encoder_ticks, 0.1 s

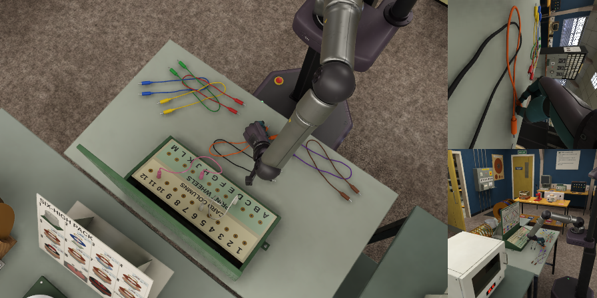R joints -24 76 -18 77 -8 77 96, 416 5 834, -69 5 -72, -7 -100 0, 0, tips 15 36 124, 16 58 125, 7 44 66, -10 40 58, -22 40 53. Torso joints 791. Base. Camera 908 222 2192, -25 -20 -95, -61 80 -1
1774,2915,1846,2919,1953,2928,3143,0,15,36,124,16,58,125,7,44,66,-10,40,58,-22,40,53,791,0,0,2048

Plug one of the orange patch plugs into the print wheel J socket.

1775,2907,1845,2922,1953,2934,3139,0,16,47,121,18,47,122,7,44,64,-10,41,57,-21,41,52,791,0,0,2048
